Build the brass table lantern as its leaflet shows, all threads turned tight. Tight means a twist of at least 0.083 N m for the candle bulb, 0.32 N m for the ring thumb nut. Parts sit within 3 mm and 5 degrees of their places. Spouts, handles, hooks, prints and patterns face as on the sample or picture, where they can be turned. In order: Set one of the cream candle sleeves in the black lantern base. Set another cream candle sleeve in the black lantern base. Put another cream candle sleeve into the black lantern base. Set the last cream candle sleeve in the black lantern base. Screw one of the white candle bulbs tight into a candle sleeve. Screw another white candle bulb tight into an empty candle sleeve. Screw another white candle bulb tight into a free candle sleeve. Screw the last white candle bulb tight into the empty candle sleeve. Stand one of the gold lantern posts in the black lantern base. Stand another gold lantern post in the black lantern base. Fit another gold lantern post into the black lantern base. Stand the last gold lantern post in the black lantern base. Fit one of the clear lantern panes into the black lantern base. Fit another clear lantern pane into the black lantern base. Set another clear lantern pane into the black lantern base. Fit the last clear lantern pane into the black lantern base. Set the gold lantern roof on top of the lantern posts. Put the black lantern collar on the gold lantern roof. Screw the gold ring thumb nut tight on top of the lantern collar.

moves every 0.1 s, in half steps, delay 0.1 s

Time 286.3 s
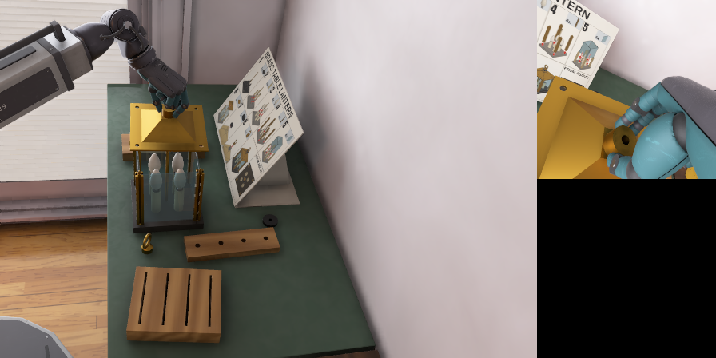C543 R472699515499600499598501482024t515526622i524565623m506565624r492529564l483531557e426655499

R505500497
R505500497
R502502498
R500502498
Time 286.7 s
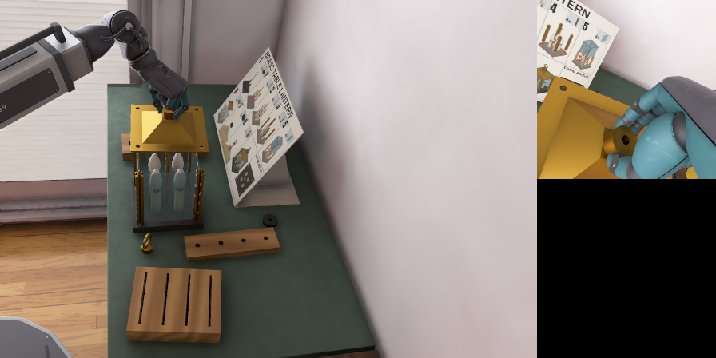C543 R472700515499600499598501482024t515526622i524565623m506565624r492529564l483531557e426656499

R500502498
R502504498
R502506498
R502504498
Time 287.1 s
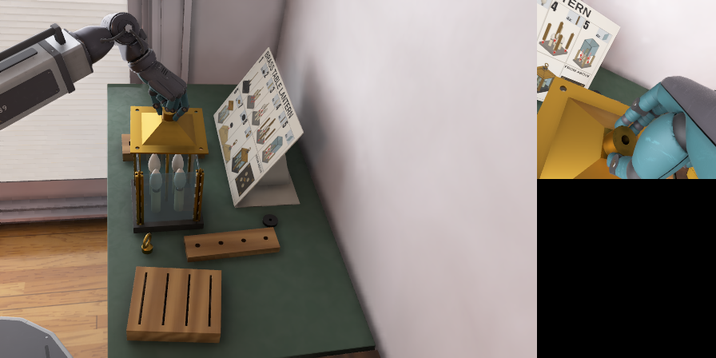C543 R472702515499600499598500482024t515526622i524565623m506565624r492529564l483531557e426657499

hold
hold
hold
R502514498500498500500
